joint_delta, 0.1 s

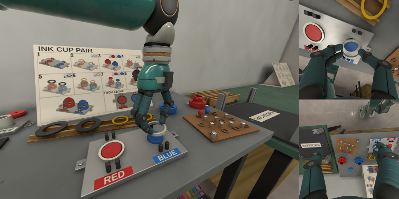R joints -15 108 64 123 -55 109 139, 261 -355 306, 1 -2 -100, 1 100 -2, 126, tips 0 -75 146, 12 74 147, -12 74 147. L joints 101 11 -76 78 -93 89 15, 393 -137 62, -1 2 -100, 29 -96 -2, 36, tips 0 31 145, 12 -22 146, -12 -22 146. Torso joints 469. Base. Head -23 20. Camera 193 -37 209, 86 -37 -34, -40 -92 0

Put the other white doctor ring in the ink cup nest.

L495499496499496495500485t500469488i500523491m500523490 B500500500 E501500
